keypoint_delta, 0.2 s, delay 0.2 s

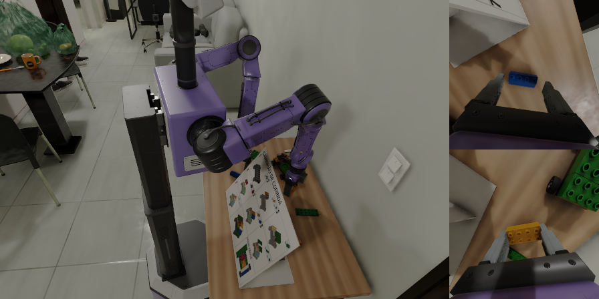R 322 886 758, 0 100 0, 63 0 77, 62. L 87 888 875, -9 99 -15, -85 0 52, 80. Base. Camera 934, 2 66 75, 100 -3 0

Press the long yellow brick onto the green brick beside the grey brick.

R508436581491500525505501473 L500500500 B500500500
